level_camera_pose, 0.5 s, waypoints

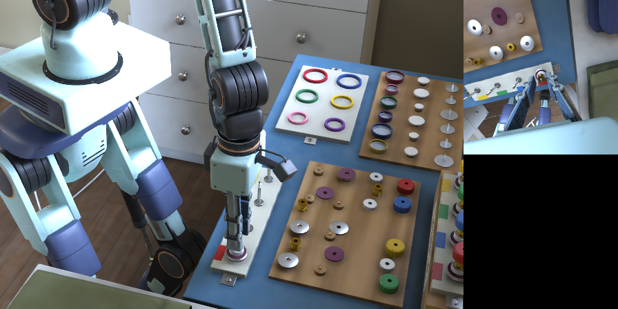R 13 801 810, 0 100 0, -30 0 -95, 27. Base. Camera 873, 0 62 78, 100 0 0
R503700452500600500470500405027 B500500500

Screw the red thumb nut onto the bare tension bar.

R522694462500600500470500405041
